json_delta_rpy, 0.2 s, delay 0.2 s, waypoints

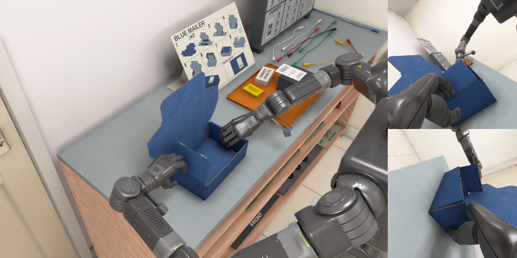R 484 -45 22, 52 19 -83, 6 97 25, 5, tips 13 47 123, 21 64 124, 4 68 124, -13 72 122, -27 77 109. L 491 236 90, 1 -55 -84, -1 84 -55, 34, tips 15 -25 123, 21 -72 124, 4 -75 124, -12 -80 121, -28 -82 109. Base. Camera 28 738 952, 45 -56 -69, -78 -63 0

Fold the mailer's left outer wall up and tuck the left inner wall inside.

{"right": {"position": {"x": 1.3, "y": -1.2, "z": -10.3}, "rotation": {"roll": -0.7, "pitch": -1.2, "yaw": -0.2}, "grip": 0.00, "thumb": {"thumb_x": 7.0, "thumb_y": 30.7, "thumb_z": -17.8}, "index": {"index_x": -0.5, "index_y": -8.5, "index_z": -2.8}, "middle": {"middle_x": 0.1, "middle_y": -3.5, "middle_z": -1.4}, "ring": {"ring_x": 0.1, "ring_y": -5.2, "ring_z": -1.1}, "little": {"little_x": -0.5, "little_y": -4.1, "little_z": 0.1}}, "left": {"position": {"x": -0.6, "y": -29.1, "z": -0.5}, "rotation": {"roll": 0.0, "pitch": 0.1, "yaw": 0.0}, "grip": 0.52, "thumb": {"thumb_x": -0.9, "thumb_y": 10.5, "thumb_z": 1.3}, "index": {"index_x": 0.0, "index_y": -6.8, "index_z": 0.5}, "middle": {"middle_x": 0.0, "middle_y": -4.8, "middle_z": 1.2}, "ring": {"ring_x": 0.0, "ring_y": -0.7, "ring_z": 0.1}, "little": {"little_x": 0.4, "little_y": -0.7, "little_z": -0.3}}, "base": {"forward": 0.6, "left": 0.4, "turn_left": 0.0}}
